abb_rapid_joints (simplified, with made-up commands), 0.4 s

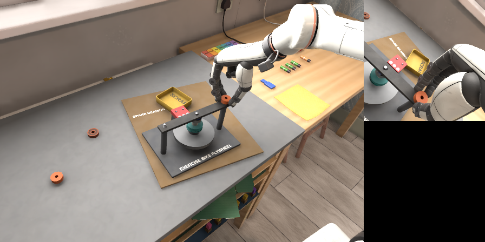R joints 2 -11 114 3 50 -39, 570 40 144, 0 1 -100, 96 28 0, 19, tips 20 44 177, 34 82 178, 9 85 177, -15 61 80, -31 60 73. Torso joints 291. Base. Camera 125 488 641, 59 -40 -70, -50 -86 7
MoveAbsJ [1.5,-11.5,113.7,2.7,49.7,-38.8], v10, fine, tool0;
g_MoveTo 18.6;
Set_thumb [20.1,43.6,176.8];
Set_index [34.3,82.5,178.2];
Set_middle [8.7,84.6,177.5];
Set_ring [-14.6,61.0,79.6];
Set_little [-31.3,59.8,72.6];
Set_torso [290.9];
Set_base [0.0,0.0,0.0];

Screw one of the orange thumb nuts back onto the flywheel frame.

MoveAbsJ [-0.6,-12.4,114.5,-3.6,47.8,-27.6], v80, fine, tool0;
g_MoveTo 4.0;
Set_thumb [24.8,60.7,172.7];
Set_index [32.0,72.9,174.9];
Set_middle [8.2,78.7,175.4];
Set_ring [-15.0,61.5,79.2];
Set_little [-30.6,59.7,72.6];
Set_base [0.0,-0.1,0.0];
